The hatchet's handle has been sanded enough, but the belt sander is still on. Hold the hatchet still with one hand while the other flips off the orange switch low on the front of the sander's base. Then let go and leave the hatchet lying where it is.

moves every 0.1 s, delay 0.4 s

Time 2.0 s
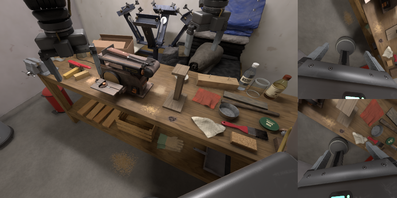C546 R548556370499600500595501532110e587488321 L444561338500600500595500533110e413489282

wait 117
R496503504501498502460e501500499 L502507506503502499460e496502500
R491507509503495504460e503501499 L505516513507503499460e490507503
R486511514505492507460e507506503 L508528520511505498460e484515507
R482514518506490509500e511511507 L511535525514507497460e481521511
R479516522507489510460 L513541529517509497460
R477517524508488511461e513521513 L516544532519510498460
R477516525509488511500e513524514 L516545532520510498460
R477516524510488511500 L516545531520509499460
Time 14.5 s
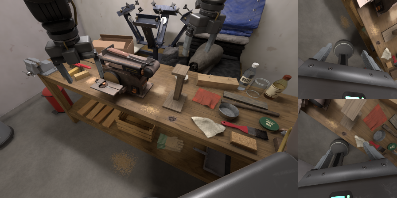C546 R545558374493600504592504539089e588488321 L446568343502599510596495528086e411491284

R477515524510488511500 L516545530520509499465
R477515524511488510500 L516544530520509500500
R477516525511488510500 L516544531520509500500
R476517524512488510500 L516544532520508501500
R476517523512488510500 L516544533521508501500
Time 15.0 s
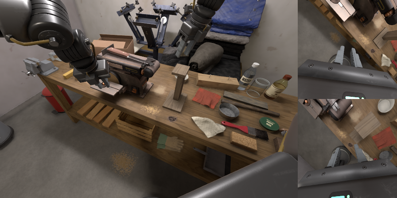C546 R534566385475596515581513558042e593497327 L453589358508592538599487510014e404505291

R477517523513489510500 L516544533521508502500
R477517522513489509500 L515543533521507503500e499563514
R477517521513490509500 L514541533521507503500e502561511
R478516519513491508500 L513537533520506503500e508555510
R480515517512492507500 L511532531518505503500e513544508
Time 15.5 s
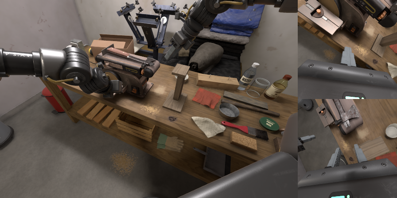C546 R523574397456586524565512575042e596507332 L461610373515575564599488492000e403525300

R485512512510493505500 L509523525515504503500e511538504
R490509508508495504500 L507516518511503502500e506532501
R494504504 L503508511507501501500e503521500
Le500510499
hold
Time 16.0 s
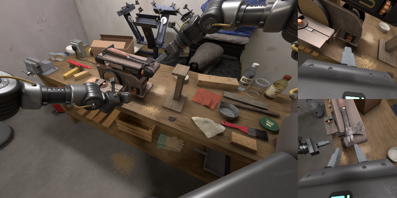C546 R512582406441574533552503586042e597518338 L468628389519553582598497480000e406551305

hold
R500501499
hold
hold
hold
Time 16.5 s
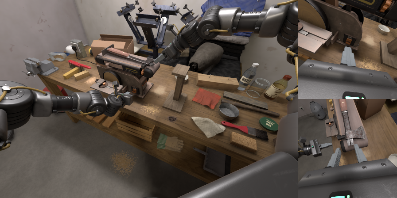C546 R510584408438571535549500587042e597522339 L469631393519547586598500478000e408560306

hold
hold
hold
hold
hold
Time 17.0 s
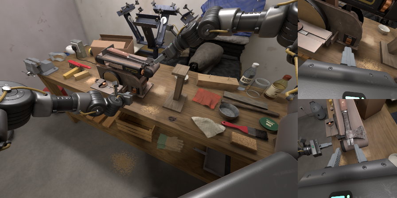C546 R510584408438571535549500587042e597522339 L469631393519547586598500478000e408561306

hold
hold
hold
hold
hold
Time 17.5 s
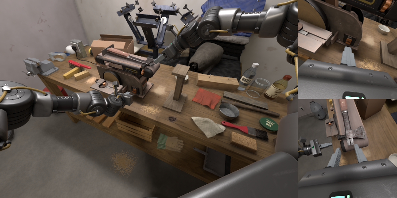C546 R510584408438571535549500587042e597522339 L469631393519547586598500478000e408560306

hold
hold
hold
hold
hold
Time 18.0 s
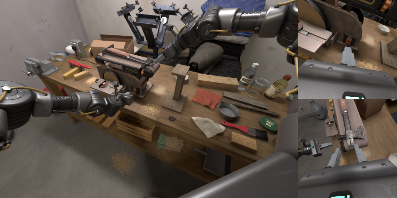C546 R510584408438571535549500587042e597522339 L469631393519547586598500478000e408560306

hold
hold
hold
hold
hold
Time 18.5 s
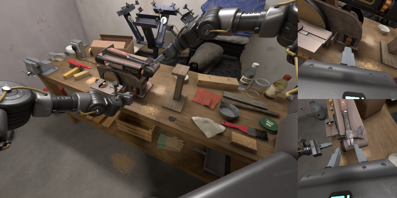C546 R510584408438571535549500587042e597522339 L469631393519547586598500478000e408560306

hold
hold
hold
hold
hold
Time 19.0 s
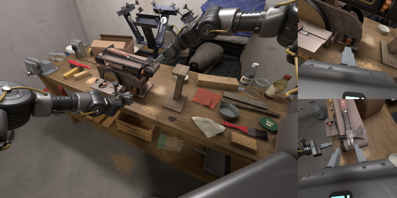C546 R510584408438571535549500587042e597522339 L469631393519547586598500478000e408560306

hold
hold
hold
hold
hold
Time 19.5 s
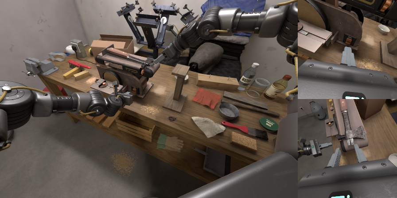C546 R510584408438571535549500587042e597522339 L469631393519547586598500478000e408560306

hold
hold
hold
hold
R496505504 L501502503
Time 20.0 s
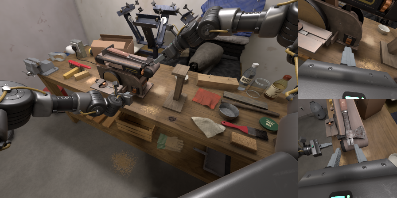C546 R510584408438571535549500587042e597522339 L469631393519547586598500478000e408560306

R492510508 L503504508
R488516513 L504507513
R487517515 L505508516
R487517514 L505510517
R488514511 L506509518500501500500
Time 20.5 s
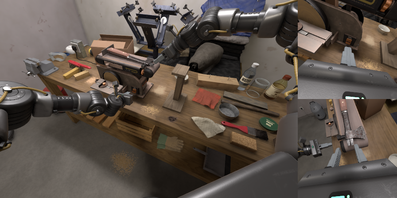C546 R509585409438571535549500587042e596522340 L469631393519547586598500478000e408561306

R490511507e485503506 L505509518
R493508504500501501478e489499503 L506507518
R497504502e494498501 L505506517
Re498500501 L504505515
L503504511
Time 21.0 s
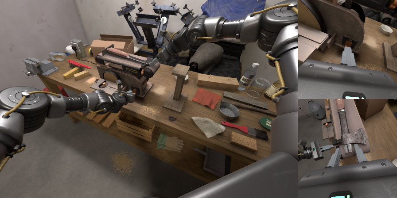C546 R504593414438571534549500587042e588526344 L471636401520547586597500477000e415566307

L502502508e507510499
hold
R499500500501500499493
R499500500501500500504
L500500500
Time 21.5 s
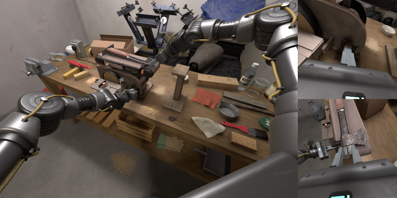C546 R502594415438570535550501587025e585526345 L473638409520547586597500477000e423571308

R499500501500500500500
hold
hold
hold
L500503501
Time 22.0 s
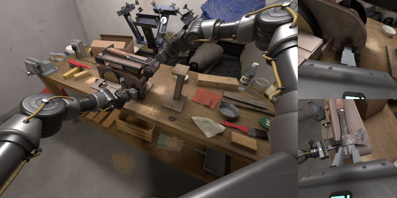C546 R502594415438570535550500587025e586526345 L473638409520547586597500477000e423573308

L501506502
L501508502
L500509501
L500511501
R499500502 L500511502
